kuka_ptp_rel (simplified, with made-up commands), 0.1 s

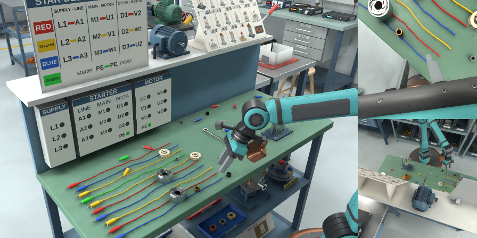R joints -47 -18 120 5 53 168, 388 377 81, 23 35 -91, 84 -54 1, 35. Base. Camera -304 1097 811, 70 -53 -48, -60 -80 2

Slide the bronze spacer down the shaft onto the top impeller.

PTP_REL {A1 -0.83, A2 1.58, A3 -0.80, A4 0.50, A5 -0.77, A6 -0.65}
